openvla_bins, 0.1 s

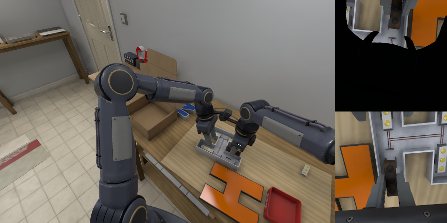R 280 161 642, 0 72 69, 53 -58 61, 17. L 195 121 678, 31 81 50, -53 58 -61, 44. Base. Camera 666, 0 -72 -69

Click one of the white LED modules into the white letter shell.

127 128 128 128 128 128 0 127 128 128 128 128 128 102 128 126 127
